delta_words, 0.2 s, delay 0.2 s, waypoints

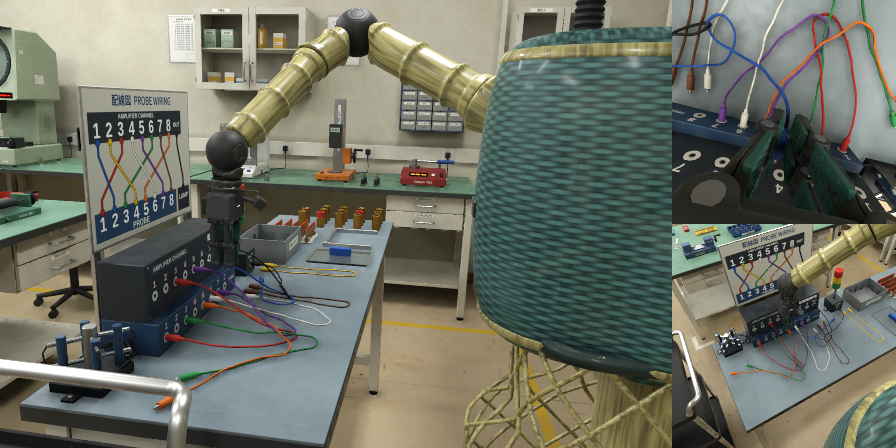R -234 334 1101, -4 100 1, -20 0 -98, 12. Base. Camera 492, 1 22 97, 100 -3 0

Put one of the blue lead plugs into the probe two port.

R left 25 down 10 near 93 cw 1 tipleft 1 close 11 B500500500
